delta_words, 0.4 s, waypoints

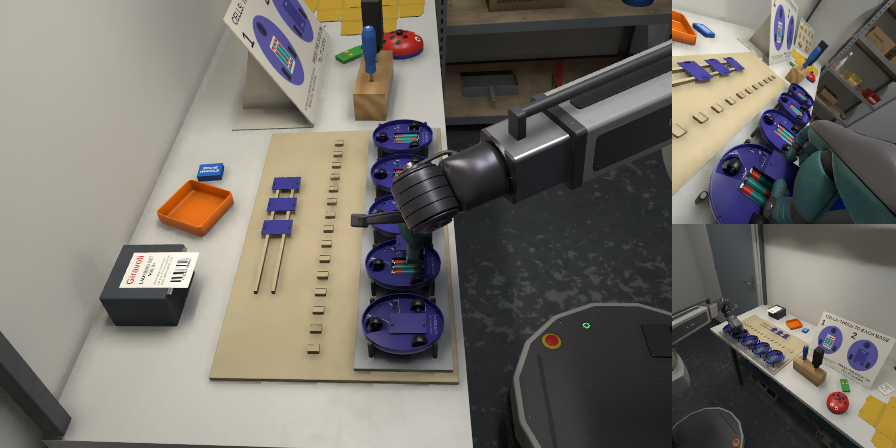R 53 705 672, -1 100 0, 8 0 100, 10, tips 17 26 104, 18 69 105, 7 32 73, -8 29 66, -17 31 58. Base. Camera 778, -7 69 72, 100 10 0

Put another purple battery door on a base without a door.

R right 6 down 4 near 2 tipaway 0 close 10t500504498i501495498m500500500r500500499l500500501 B500500500
